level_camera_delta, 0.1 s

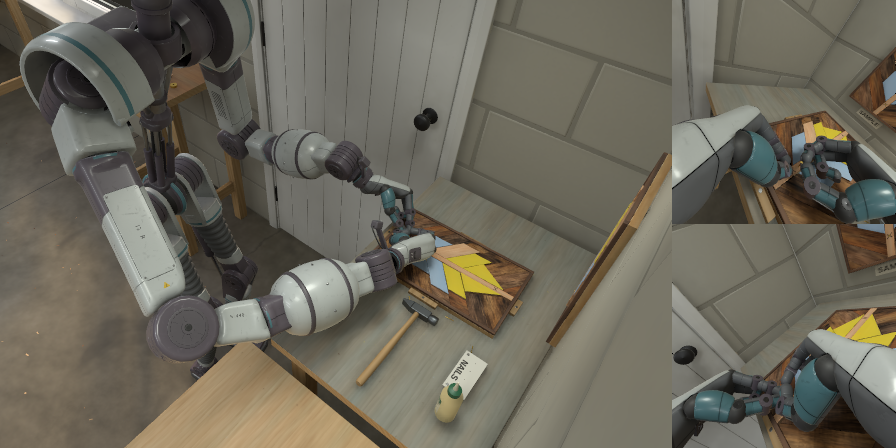R 228 982 904, -2 49 87, 100 1 2, 0, tips 24 47 133, 28 65 135, 9 55 87. L 219 995 931, 29 58 -77, -88 -17 -45, 0, tips 21 -50 153, 25 -67 155, 9 -54 88. Base. Camera 1897, 2 73 69, 100 -3 0

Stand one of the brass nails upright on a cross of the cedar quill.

R499509502500500500501t500502499i500498499m500500500 L501501496500500500500t500497500i500503499m500500500 B500500500
